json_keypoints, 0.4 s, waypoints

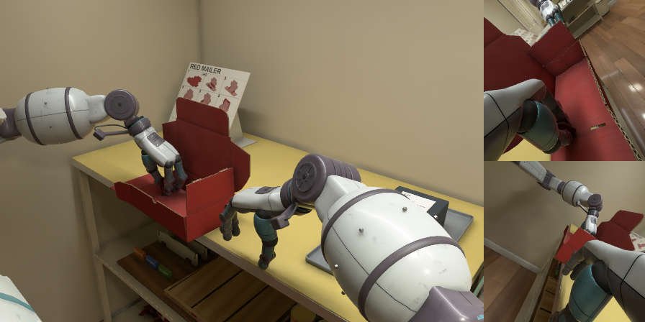R 632 -48 903, 1 21 -98, 5 98 21, 77, tips 21 7 153, 30 104 155, 6 105 155. L 703 318 874, 16 3 -99, -26 97 -1, 0, tips 20 -44 153, 30 -61 154, 5 -67 154. Base. Camera 141 -510 1377, 66 64 -40, 70 -72 0
{"right": {"points": [630.3, -73.7, 1019.8, 629.3, -95.5, 892.1, 633.8, -0.4, 913.1], "thumb": [21.4, 6.9, 153.0], "index": [30.0, 104.4, 154.5], "middle": [5.7, 105.3, 154.6]}, "left": {"points": [684.7, 314.7, 992.5, 700.8, 327.6, 873.8, 706.0, 308.3, 874.1], "thumb": [20.2, -44.5, 153.0], "index": [29.5, -61.3, 153.7], "middle": [5.5, -66.5, 154.1]}, "base": [0.0, 0.0, 0.000]}

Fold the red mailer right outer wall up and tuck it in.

{"right": {"points": [635.5, -89.2, 1022.3, 635.6, -83.5, 897.5, 638.8, -18.2, 919.7], "thumb": [21.6, 23.5, 153.2], "index": [30.0, 92.2, 154.6], "middle": [5.7, 93.6, 154.7]}, "left": {"points": [685.0, 316.0, 980.9, 700.3, 329.3, 862.1, 705.3, 309.9, 862.3], "thumb": [22.6, -56.7, 149.5], "index": [29.5, -55.6, 151.5], "middle": [5.7, -64.0, 152.9]}, "base": [-0.2, 0.1, 0.001]}
